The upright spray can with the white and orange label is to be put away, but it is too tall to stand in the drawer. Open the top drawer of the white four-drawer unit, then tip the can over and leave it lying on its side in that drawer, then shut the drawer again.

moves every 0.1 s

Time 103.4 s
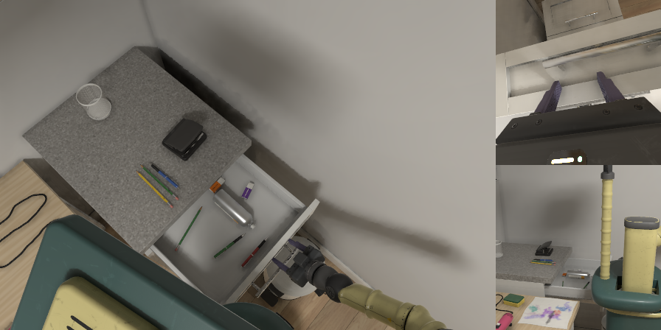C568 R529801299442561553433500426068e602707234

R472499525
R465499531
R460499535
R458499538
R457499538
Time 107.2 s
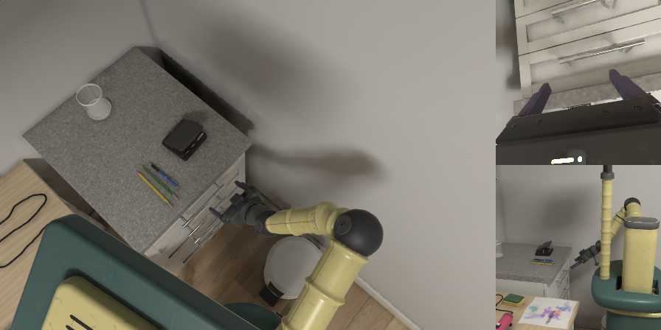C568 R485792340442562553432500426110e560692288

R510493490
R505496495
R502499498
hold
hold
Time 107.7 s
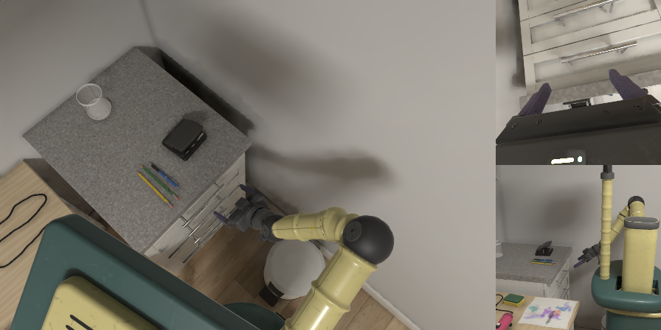C568 R488790337442562553432500426110e563691285

hold
hold
hold
hold
hold
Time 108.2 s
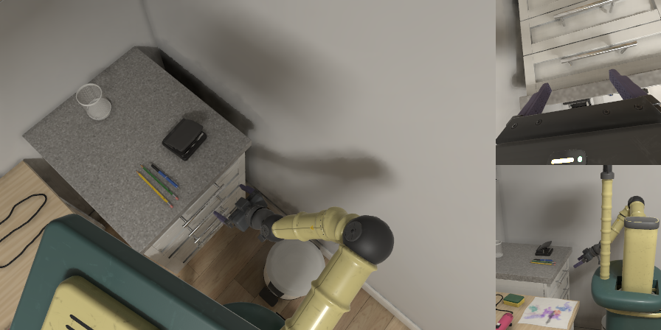C568 R488790337442562553432500426110e563691285

done
